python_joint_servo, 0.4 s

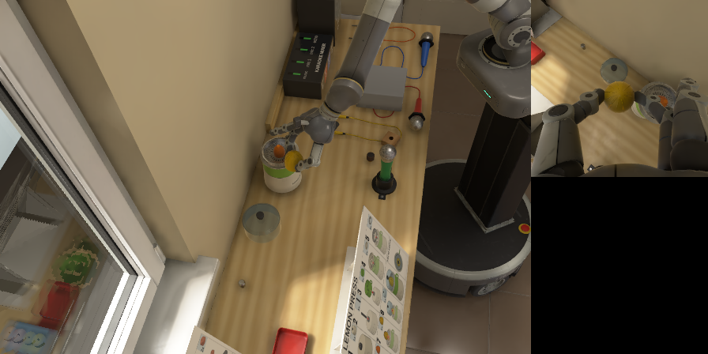R joints 20 40 19 116 29 -16 56, 708 -25 278, 62 1 -79, 4 -100 1, 46, tips 0 -36 175, 30 105 172, 0 33 177, -30 94 176. Torso joints 928. Base. Camera 998 915 1595, -11 -56 -82, -93 34 -11
arm.servo_j([0.347, 0.702, 0.334, 2.020, 0.509, -0.275, 0.971])
arm.gripper.move(0.046)
arm.move_thumb(0.000, -0.036, 0.175)
arm.move_index(0.030, 0.105, 0.172)
arm.move_middle(0.000, 0.033, 0.177)
arm.move_ring(-0.030, 0.094, 0.176)
torso.move(0.928)
base.move(0.000, 0.000, 0.000)

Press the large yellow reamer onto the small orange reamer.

arm.servo_j([0.431, 0.699, 0.280, 1.976, 0.514, -0.226, 0.968])
arm.gripper.move(0.031)
arm.move_thumb(0.000, -0.009, 0.167)
arm.move_index(0.030, 0.109, 0.170)
arm.move_middle(0.000, -0.006, 0.162)
